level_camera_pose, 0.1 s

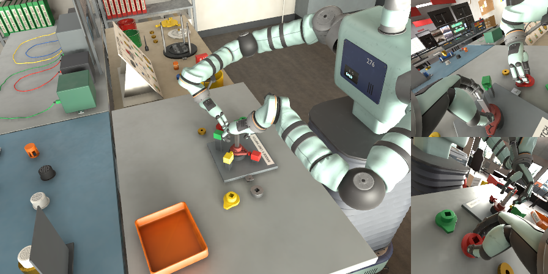R 9 729 925, 28 95 13, 44 -1 -90, 23, tips 13 21 105, 20 56 105, 5 57 105. L 54 663 764, -1 92 39, 100 0 1, 42, tips 12 -12 104, 20 -67 105, 6 -66 105. Base. Camera 754, -5 65 76, 100 7 0
R502682481528595513544499410023t500500500i500500500m500500500 L513666441499592539600500501042t500500500i500500500m500500500 B500500500

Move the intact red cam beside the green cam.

R502682481528595513544499410024t500499500i499502500m500501500 L514673441499592539600500501033t500493500i500506500m500507500
